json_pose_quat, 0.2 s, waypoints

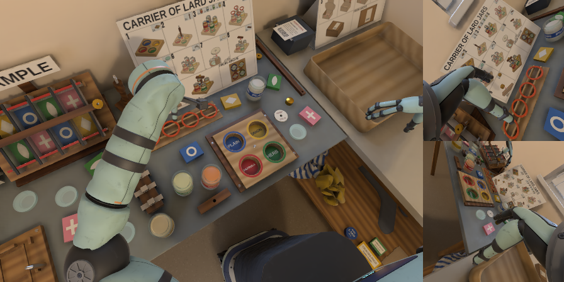R 407 -303 181, 0 0 -100, 71 71 0, 81, tips 13 -10 103, 18 89 104, 3 90 105. L 662 204 182, 0 0 -100, -96 28 0, 81, tips 13 10 103, 18 -89 104, 3 -90 105. Base. Camera 333 262 656, 36 -20 -91, -37 -93 6
{"right": {"position": [0.407, -0.303, 0.181], "rotation": [0.002, 0.382, 0.924, 0.001], "gripper": 0.081, "thumb": [0.013, -0.010, 0.103], "index": [0.018, 0.089, 0.104], "middle": [0.003, 0.090, 0.105]}, "left": {"position": [0.662, 0.204, 0.182], "rotation": [0.000, -0.598, 0.801, -0.002], "gripper": 0.081, "thumb": [0.013, 0.010, 0.103], "index": [0.018, -0.089, 0.104], "middle": [0.003, -0.090, 0.105]}, "base": [0.000, 0.000, 0.000]}

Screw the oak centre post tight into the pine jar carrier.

{"right": {"position": [0.407, -0.305, 0.181]}, "left": {"position": [0.661, 0.202, 0.182], "rotation": [-0.003, -0.600, 0.800, -0.003]}, "base": [0.046, 0.005, 0.060]}
